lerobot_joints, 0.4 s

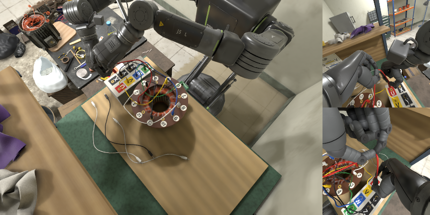R joints 101 34 -76 65 107 -79 20, 585 -134 271, -37 34 -86, 89 41 -21, 1, tips 18 34 107, 19 56 108, 7 43 70, -10 41 62, -21 39 56. L joints 122 6 -95 70 80 -61 77, 602 -111 369, 16 -37 -91, -98 0 -18, 0, tips 18 -40 107, 19 -52 108, 6 -45 63, -10 -43 56, -22 -41 51. Torso joints 263. Base. Camera 687 294 832, -23 -29 -93, -74 67 -2
{"right_j1.pos": 100.8, "right_j2.pos": 33.5, "right_j3.pos": -75.8, "right_j4.pos": 64.6, "right_j5.pos": 106.6, "right_j6.pos": -79.1, "right_j7.pos": 19.7, "right_grip.pos": 1, "right_thumb_x.pos": 17.7, "right_thumb_y.pos": 34.1, "right_thumb_z.pos": 106.6, "right_index_x.pos": 19.2, "right_index_y.pos": 56.2, "right_index_z.pos": 108.1, "right_middle_x.pos": 6.5, "right_middle_y.pos": 43.4, "right_middle_z.pos": 69.9, "right_ring_x.pos": -9.7, "right_ring_y.pos": 40.9, "right_ring_z.pos": 62.1, "right_little_x.pos": -21.4, "right_little_y.pos": 39.5, "right_little_z.pos": 56.4, "left_j1.pos": 121.7, "left_j2.pos": 6.1, "left_j3.pos": -94.8, "left_j4.pos": 69.7, "left_j5.pos": 79.8, "left_j6.pos": -60.5, "left_j7.pos": 77.4, "left_grip.pos": 0, "left_thumb_x.pos": 17.8, "left_thumb_y.pos": -40.2, "left_thumb_z.pos": 106.9, "left_index_x.pos": 19.4, "left_index_y.pos": -52.2, "left_index_z.pos": 108.2, "left_middle_x.pos": 6.2, "left_middle_y.pos": -44.7, "left_middle_z.pos": 62.8, "left_ring_x.pos": -9.9, "left_ring_y.pos": -42.8, "left_ring_z.pos": 56.0, "left_little_x.pos": -21.7, "left_little_y.pos": -41.4, "left_little_z.pos": 50.8, "t1.pos": 262.7, "forward.pos": 0.0, "left.pos": 0.0, "turn_left.pos": 0.0}

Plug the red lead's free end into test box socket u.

{"right_j1.pos": 100.8, "right_j2.pos": 35.2, "right_j3.pos": -76.6, "right_j4.pos": 69.7, "right_j5.pos": 101.4, "right_j6.pos": -74.1, "right_j7.pos": 20.5, "right_grip.pos": 0, "right_thumb_x.pos": 18.6, "right_thumb_y.pos": 44.1, "right_thumb_z.pos": 101.6, "right_index_x.pos": 20.1, "right_index_y.pos": 47.1, "right_index_z.pos": 103.1, "right_middle_x.pos": 6.5, "right_middle_y.pos": 43.4, "right_middle_z.pos": 67.9, "right_ring_x.pos": -9.7, "right_ring_y.pos": 41.1, "right_ring_z.pos": 60.5, "right_little_x.pos": -21.2, "right_little_y.pos": 40.2, "right_little_z.pos": 55.3, "left_j1.pos": 121.0, "left_j2.pos": 7.3, "left_j3.pos": -95.2, "left_j4.pos": 71.4, "left_j5.pos": 78.8, "left_j6.pos": -59.9, "left_j7.pos": 78.3, "left_grip.pos": 0, "left_thumb_x.pos": 19.9, "left_thumb_y.pos": -58.0, "left_thumb_z.pos": 94.8, "left_index_x.pos": 22.5, "left_index_y.pos": -35.8, "left_index_z.pos": 96.0, "left_middle_x.pos": 6.2, "left_middle_y.pos": -44.5, "left_middle_z.pos": 63.4, "left_ring_x.pos": -10.3, "left_ring_y.pos": -42.3, "left_ring_z.pos": 56.0, "left_little_x.pos": -21.3, "left_little_y.pos": -41.2, "left_little_z.pos": 50.9, "t1.pos": 262.7, "forward.pos": -0.1, "left.pos": -0.1, "turn_left.pos": 0.0}
